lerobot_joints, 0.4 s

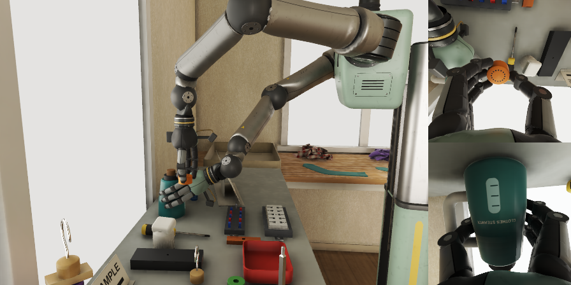R joints 63 -19 -124 46 -11 -55 39, 664 201 71, 88 14 -45, -15 99 0, 72, tips 0 -47 145, 23 47 146, 0 43 147, -23 36 146. L joints 102 40 -124 89 -65 9 59, 570 295 173, 0 1 -100, -17 99 1, 37, tips 0 26 144, 23 -20 146, 0 -29 147, -23 -19 145. Torso joints 891. Base. Camera 224 1163 436, 28 -95 -17, -96 -28 0
{"right_j1.pos": 63.2, "right_j2.pos": -19.2, "right_j3.pos": -124.3, "right_j4.pos": 46.0, "right_j5.pos": -11.4, "right_j6.pos": -54.8, "right_j7.pos": 39.4, "right_grip.pos": 57, "right_thumb_x.pos": 0.0, "right_thumb_y.pos": -46.6, "right_thumb_z.pos": 144.8, "right_index_x.pos": 23.0, "right_index_y.pos": 46.6, "right_index_z.pos": 146.3, "right_middle_x.pos": 0.0, "right_middle_y.pos": 43.4, "right_middle_z.pos": 146.7, "right_ring_x.pos": -23.0, "right_ring_y.pos": 36.3, "right_ring_z.pos": 146.3, "left_j1.pos": 102.5, "left_j2.pos": 39.8, "left_j3.pos": -123.8, "left_j4.pos": 89.3, "left_j5.pos": -64.7, "left_j6.pos": 9.4, "left_j7.pos": 58.6, "left_grip.pos": 30, "left_thumb_x.pos": 0.0, "left_thumb_y.pos": 25.7, "left_thumb_z.pos": 144.5, "left_index_x.pos": 23.0, "left_index_y.pos": -20.0, "left_index_z.pos": 145.5, "left_middle_x.pos": 0.0, "left_middle_y.pos": -29.2, "left_middle_z.pos": 147.5, "left_ring_x.pos": -23.0, "left_ring_y.pos": -19.3, "left_ring_z.pos": 145.4, "t1.pos": 891.0, "forward.pos": 0.0, "left.pos": 0.0, "turn_left.pos": 0.0}

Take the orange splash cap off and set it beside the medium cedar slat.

{"right_j1.pos": 63.2, "right_j2.pos": -19.3, "right_j3.pos": -124.4, "right_j4.pos": 45.9, "right_j5.pos": -11.6, "right_j6.pos": -54.9, "right_j7.pos": 39.3, "right_grip.pos": 46, "right_thumb_x.pos": 0.0, "right_thumb_y.pos": -5.0, "right_thumb_z.pos": 134.0, "right_index_x.pos": 23.0, "right_index_y.pos": 16.2, "right_index_z.pos": 142.2, "right_middle_x.pos": 0.0, "right_middle_y.pos": 15.1, "right_middle_z.pos": 141.7, "right_ring_x.pos": -23.0, "right_ring_y.pos": 17.3, "right_ring_z.pos": 142.5, "left_j1.pos": 97.5, "left_j2.pos": 51.4, "left_j3.pos": -124.5, "left_j4.pos": 95.7, "left_j5.pos": -61.6, "left_j6.pos": 1.8, "left_j7.pos": 53.2, "left_grip.pos": 18, "left_thumb_x.pos": 0.0, "left_thumb_y.pos": 18.4, "left_thumb_z.pos": 142.8, "left_index_x.pos": 23.0, "left_index_y.pos": -20.1, "left_index_z.pos": 145.4, "left_middle_x.pos": 0.0, "left_middle_y.pos": -17.8, "left_middle_z.pos": 145.1, "left_ring_x.pos": -23.0, "left_ring_y.pos": -19.3, "left_ring_z.pos": 145.4, "t1.pos": 889.8, "forward.pos": -0.2, "left.pos": 0.2, "turn_left.pos": 0.0}
